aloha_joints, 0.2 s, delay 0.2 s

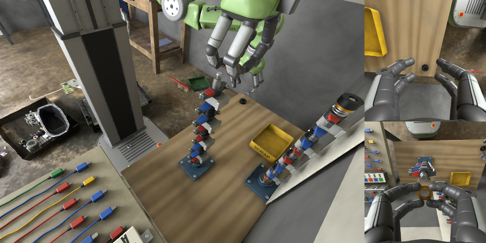R joints -23 29 64 24 71 -160 5, 575 13 1122, 0 0 -100, 1 100 0, 12, tips 19 -14 130, 18 14 130, -18 9 130, -18 -10 130. L joints 16 -14 61 52 34 -120 27, 474 343 872, -2 11 -99, -100 -6 1, 43, tips 19 30 147, 18 -29 147, -18 -29 147, -18 29 147. Torso joints 783. Base. Camera 708 -250 1285, -46 48 -75, 68 74 5
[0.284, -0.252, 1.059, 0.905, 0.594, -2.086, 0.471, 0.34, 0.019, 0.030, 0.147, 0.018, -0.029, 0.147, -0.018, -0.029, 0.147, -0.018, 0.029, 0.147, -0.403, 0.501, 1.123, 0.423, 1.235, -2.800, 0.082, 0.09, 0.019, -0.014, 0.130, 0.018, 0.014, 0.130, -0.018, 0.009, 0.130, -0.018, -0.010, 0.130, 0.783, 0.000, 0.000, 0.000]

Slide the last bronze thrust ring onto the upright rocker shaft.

[0.507, -0.001, 0.774, 0.724, 0.539, -1.801, 0.477, 0.34, 0.019, 0.030, 0.147, 0.018, -0.030, 0.147, -0.018, -0.029, 0.146, -0.018, 0.029, 0.147, -0.403, 0.494, 1.222, 0.275, 1.092, -2.639, -0.060, 0.00, 0.019, -0.010, 0.127, 0.019, 0.007, 0.125, -0.017, 0.008, 0.130, -0.017, -0.007, 0.128, 0.785, 0.000, 0.000, 0.000]
